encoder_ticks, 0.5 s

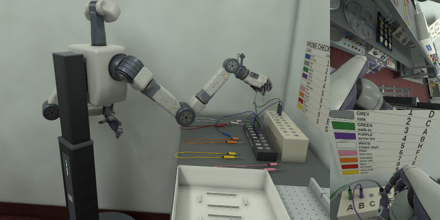R joints 42 18 25 96 -18 -84 47, 617 -574 244, 56 -7 -83, 18 -96 20, 2, tips 18 34 107, 18 57 108, 6 46 62, -10 43 55, -22 42 50. L joints -35 16 -11 125 79 -93 18, 98 27 14, -83 -56 -3, -51 73 46, 96, tips 15 12 123, 21 -106 124, 4 -106 125, -13 -107 122, -28 -104 102. Torso joints 770. Base. Camera -656 -1246 591, 64 70 -31, 74 -67 1
2522,2254,2335,3137,1846,1097,2583,2,18,34,107,18,57,108,6,46,62,-10,43,55,-22,42,50,1655,2232,1918,3468,2943,993,2249,96,15,12,123,21,-106,124,4,-106,125,-13,-107,122,-28,-104,102,770,0,0,2048

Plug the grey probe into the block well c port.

2586,2270,2459,2938,1910,1292,2699,0,20,54,94,23,38,94,6,46,63,-11,43,55,-22,42,51,1655,2232,1918,3468,2943,993,2249,96,15,12,123,21,-106,124,4,-106,125,-13,-107,122,-28,-104,102,770,0,0,2048
